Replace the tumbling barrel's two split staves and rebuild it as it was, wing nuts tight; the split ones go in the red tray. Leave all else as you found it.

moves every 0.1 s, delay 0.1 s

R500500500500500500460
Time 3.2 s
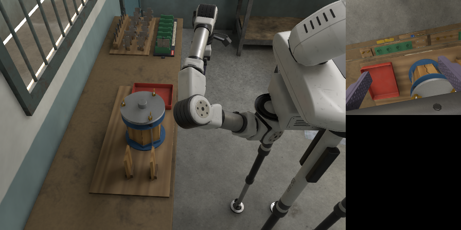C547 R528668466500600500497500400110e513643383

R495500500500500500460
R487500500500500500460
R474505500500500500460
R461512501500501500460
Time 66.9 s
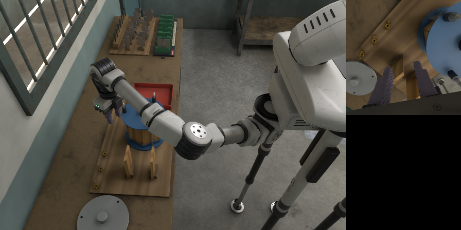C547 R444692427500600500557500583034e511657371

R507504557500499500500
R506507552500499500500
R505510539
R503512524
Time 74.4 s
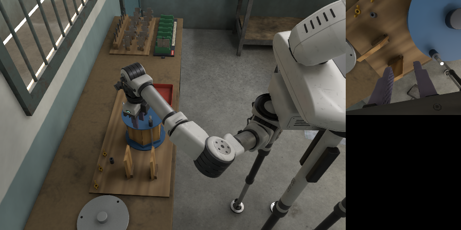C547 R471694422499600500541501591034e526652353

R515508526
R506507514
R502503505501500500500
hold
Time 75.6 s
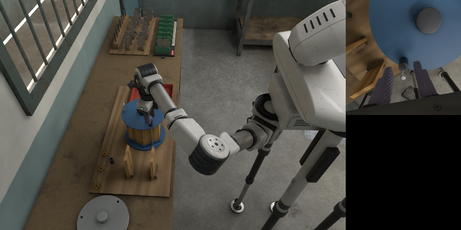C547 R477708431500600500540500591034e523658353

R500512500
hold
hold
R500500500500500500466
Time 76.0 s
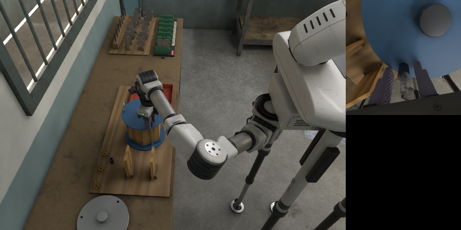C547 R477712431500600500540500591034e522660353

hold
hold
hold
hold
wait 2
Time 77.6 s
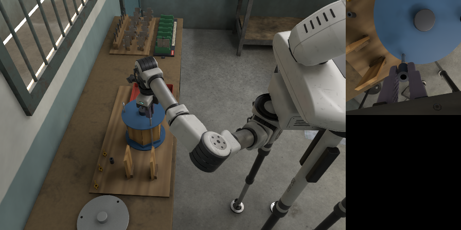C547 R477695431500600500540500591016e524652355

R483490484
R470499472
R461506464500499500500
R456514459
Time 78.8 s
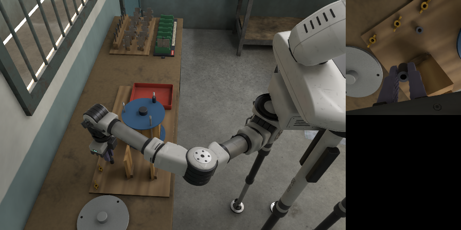C547 R436725393500600500537499593016e517673354

R489559491
R494550496
R497537498499499500500
R499524500
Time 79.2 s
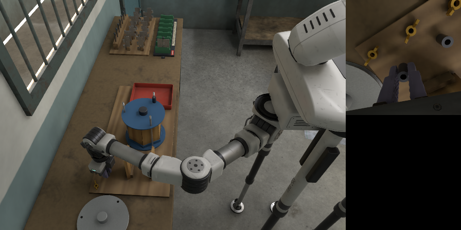C547 R433746391500600500536500593016e515683354

R500516500
R500508500
R500503500
hold
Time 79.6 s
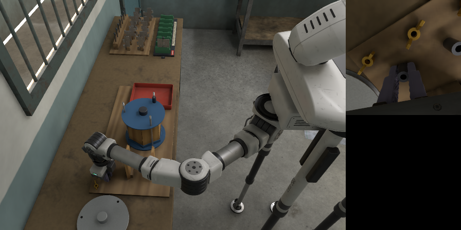C547 R433750391500600500536500593016e515685354

hold
R500502500500500500518
hold
hold
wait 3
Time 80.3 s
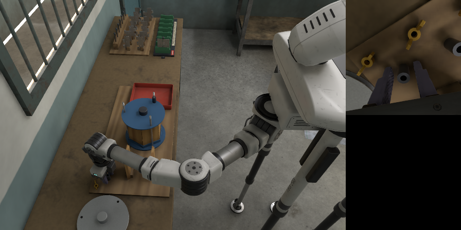C547 R433750391500600500536500593034e515686354

hold
hold
R500486500
R500470500
R501454502501501500500
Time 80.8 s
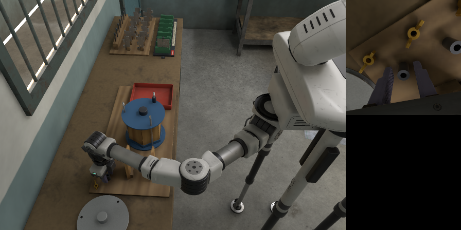C547 R433745391500600500536500593034e515683354

R503446504500503500500
R505441508500506500500
R509440514500508500500
R513443520500510500500
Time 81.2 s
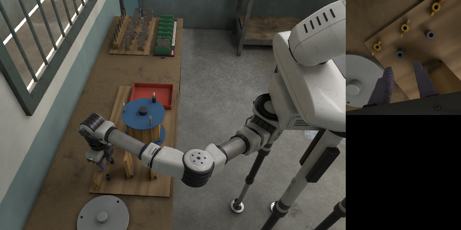C547 R435721394500600500542500591034e516671355

R516446527500512500500
R520452534500514499500
R524458539500515499500
R527466544500516500500e499486510
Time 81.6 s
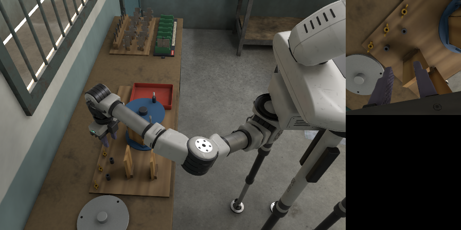C547 R443701407500600500559500581034e517660359

R529472547500516500500
R531480551501516499500
R532485552500516499500
R532491553500515500500
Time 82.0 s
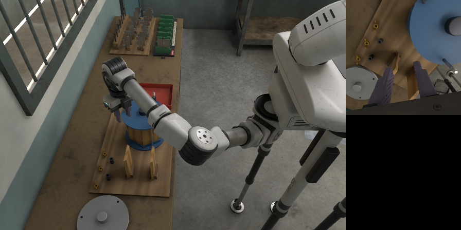C547 R456691428500600500576500565034e516656364

R533496554500514500500
R533501554501513499500
R532505553501511499500
R531509551500508500500
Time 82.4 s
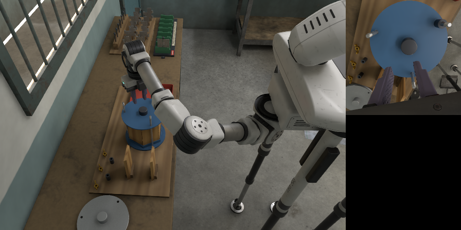C547 R470691450500600500587500549034e512654373

R529512547500506500500
R522513536
R514512524
R507507512501501500500
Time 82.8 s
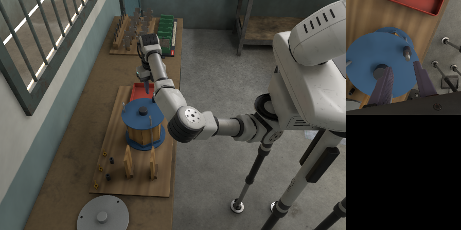C547 R479696465500600500589500545034e508654381

hold
R500500500500500500500
hold
R500502500
R500509499
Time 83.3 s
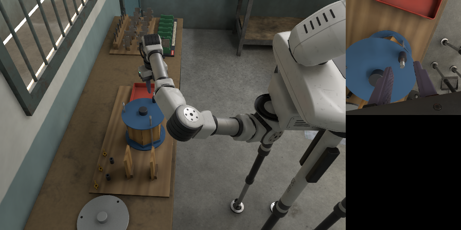C547 R480697467500600500590500544034e508655382

R499518499
R498525499
R499528500
R499525500
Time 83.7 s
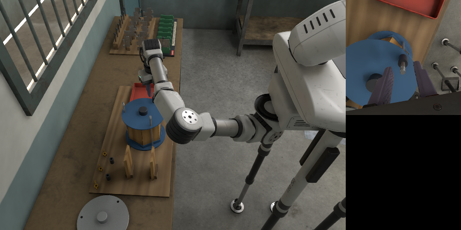C547 R480705466500600500590500544034e506659381

R499520500
R500511500
R500505500
hold
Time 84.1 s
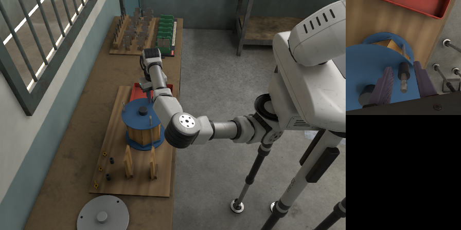C547 R480712466500600500590500544034e506661380

R500500500500500500466
hold
hold
hold
hold
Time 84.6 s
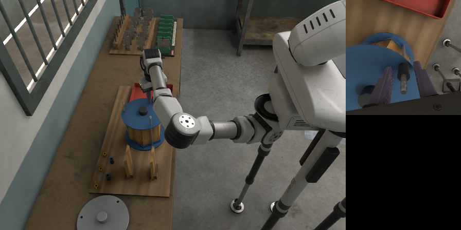C547 R479712466500600500590500544023e506661380

hold
hold
hold
R500490500
R500479500
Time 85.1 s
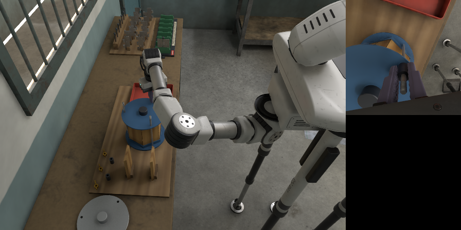C547 R480712466500600500590500544016e506661380

R500469500
R501466499
R500468500
R500474498
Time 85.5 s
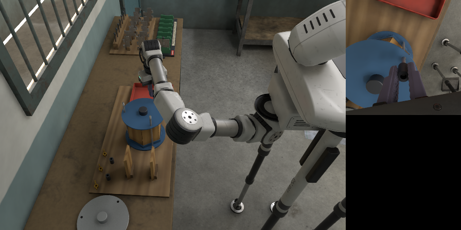C547 R480699466500600500590500544016e508655382

R496481491
R490486480
R483489465500502500500
R477492453500503500500
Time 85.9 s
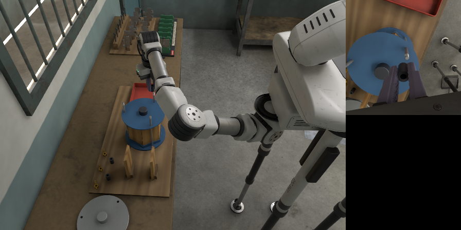C547 R477691461500600500590500544016e510653377

R473495445500504500500
R472498443500505500500
R472502442500507500500
R473505442499508500500
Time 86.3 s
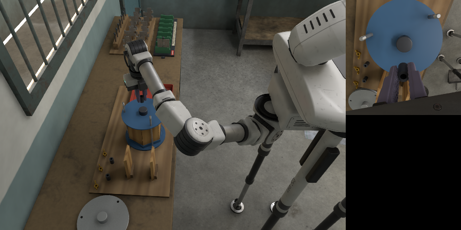C547 R466689438500600501593500538016e515656364

R473510443499509500500
R473514445500509500500
R473519445500510500500e511505482
R474523446499510500500e510505484
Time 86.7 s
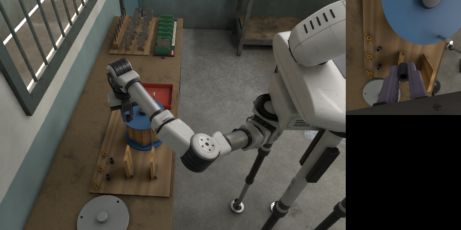C547 R454694415500600501597500525016e519661356

R476528449499510500500
R477535453500509500500
R478542457500509500500
R481547462500508501500
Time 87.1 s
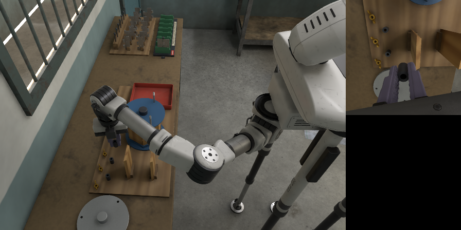C547 R444707394501600500599499511016e521668350

R485552469500508501500
R488556476500507500500
R491559482500505500500
R494558488499503501500
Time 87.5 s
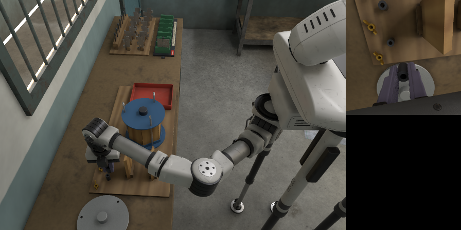C547 R438729381501600500600499501016e521680347

R497547494499502501500
R499534498
R500523500
R500516500
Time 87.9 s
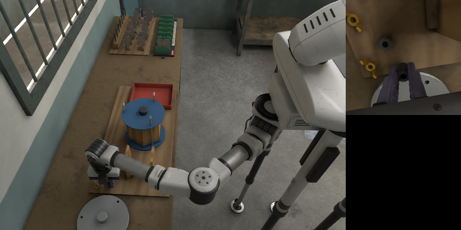C547 R437747379500600500600500498016e521688346

R500508500
hold
hold
R500502500500500499518
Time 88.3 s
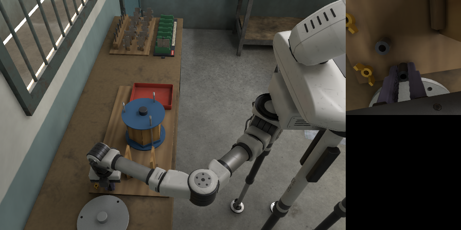C547 R437750379499600500600501498016e521689346

hold
hold
hold
hold
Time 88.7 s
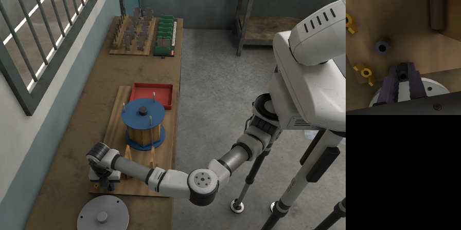C547 R437750379500600500600500498028e521689347

hold
hold
hold
R500487500
R500471501500500500524
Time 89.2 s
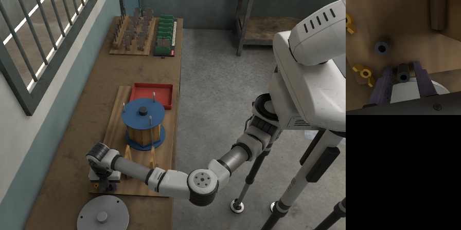C547 R437750379500600500600500498034e521688347

R500454502500498501500
R499445505500496500500
R499439511501492500500
R499438518501489500500
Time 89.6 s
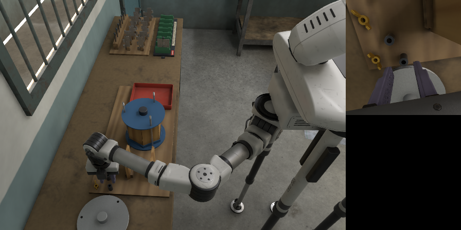C547 R436730380500600500600500502046e520677348

R500441526500485500500
R501446534500483499500
R504454543500481499500
R507461550500479500500
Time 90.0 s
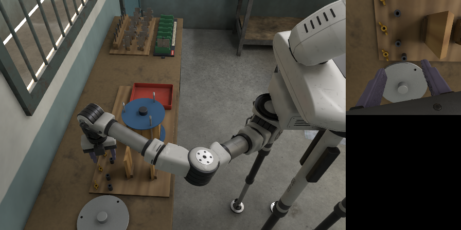C547 R437706392500600501597500524058e517665357

R512471556499478500500
R517480558500478500500
R522490559500479500500
R526497558500480500500
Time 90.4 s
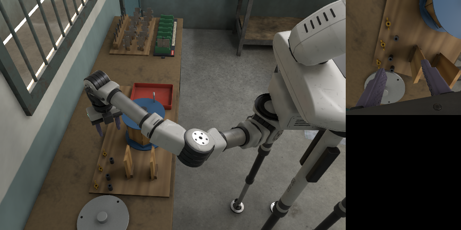C547 R442695415500600500585500553058e514658365

R532504556500482500500
R536510552500484500500
R538514547500488500500
R537517541501491500500
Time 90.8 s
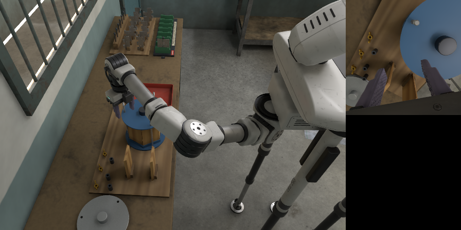C547 R456698438500600499569501572058e512655370

R531517529501494500500
R521515518e497506501
R510509508
R503504503
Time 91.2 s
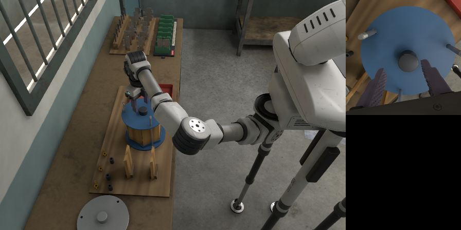C547 R468704449500600500564500577058e511657371

hold
hold
R500508499
R500516500
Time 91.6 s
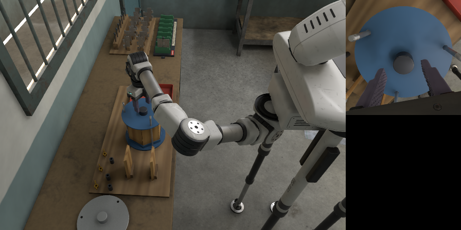C547 R468706449500600500564500577058e511657370

R500520500
R500517500
R500510500
R501504500
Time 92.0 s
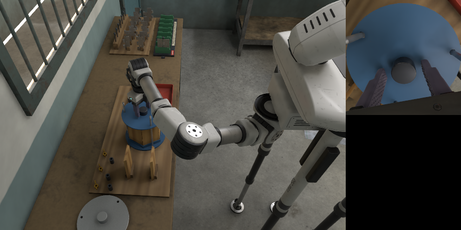C547 R468712449500600500564500577058e510660369

hold
R500500500500500500460
R500500500500500500460
R500500500500500500460
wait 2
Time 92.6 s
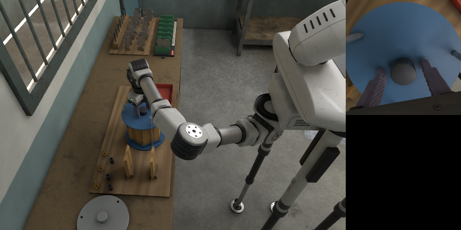C547 R468713449500600500564500577053e510660369

R500500500500500500460
R500500500500500500490
R500500500500500500490
R500500500500500500490
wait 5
R500489500
R500477500
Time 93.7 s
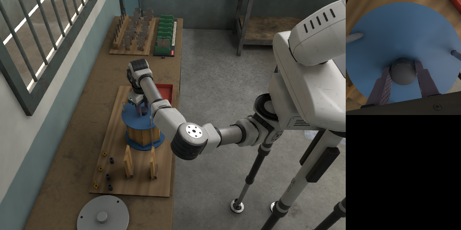C547 R468713449500600500564500577037e511660369

R500465501
R501456500
R501457500
R501461498
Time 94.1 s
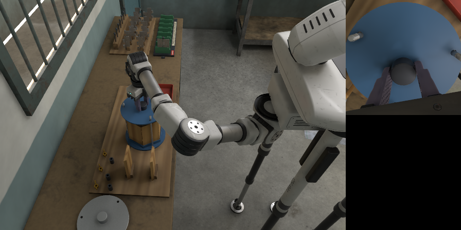C547 R468700449500600500564500577037e512654371

R502464488
R504465475
R506471458
R509479445
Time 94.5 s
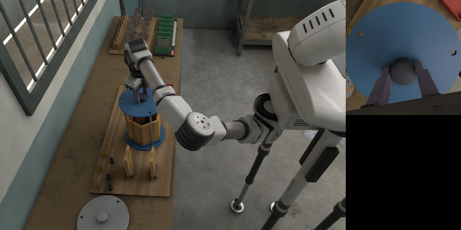C547 R469687442500600500564500577037e518649366

R509487438500500500500
R510492437
R510497437
R510502437
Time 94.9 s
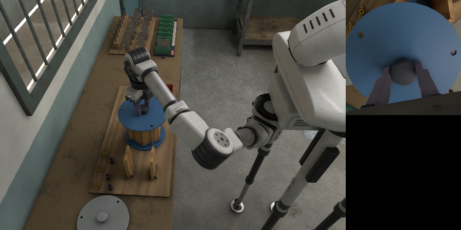C547 R473684417500600500564500577037e531652349

R509507438500500500500
R509510439
R509514440e537511472
R509517441500500499500e538507476
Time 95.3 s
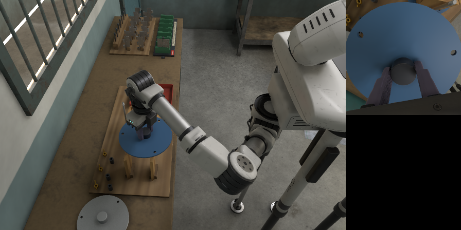C547 R476689392499600500565500576037e545658335

R509522444e534512479
R508526446e531519480
R508532450500500500500e531511485
R507536453e530507488
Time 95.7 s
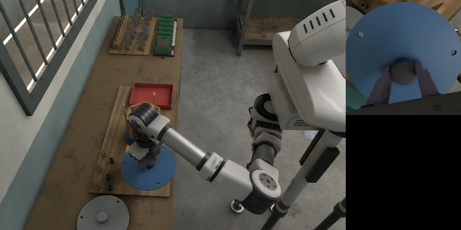C547 R479701368500600500565500576037e559664327

R507541459e525514489
R506545464499500500500e519523489
R505550471e513527491
R504552477e510526493
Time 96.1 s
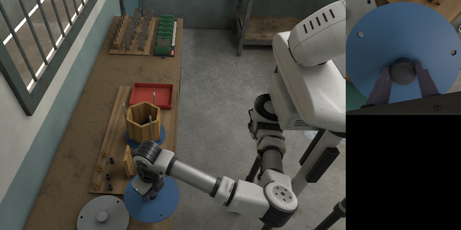C547 R482721351500600500565500576037e568673322

R503552484e505528495
R502549491e504526496
R501537496e501519498
R500524499500501500500e498511500
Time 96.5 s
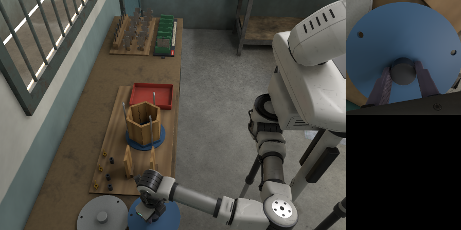C547 R483744345500600500565500576037e570684320

R500514501e499506500
R500508501500500500500e499504500
R500502501e499502500
Re500501500
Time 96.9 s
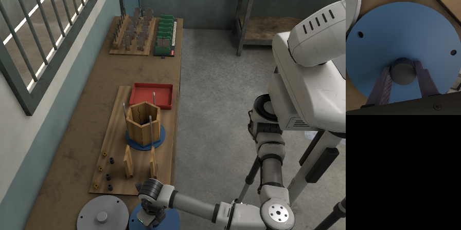C547 R483750345500600500566500575037e569687320

hold
hold
R500499500
R500502500500500500521
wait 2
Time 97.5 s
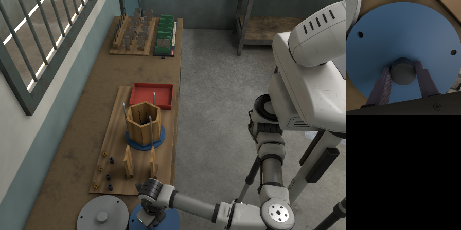C547 R483750345500600500566500575037e569687320

hold
hold
hold
hold
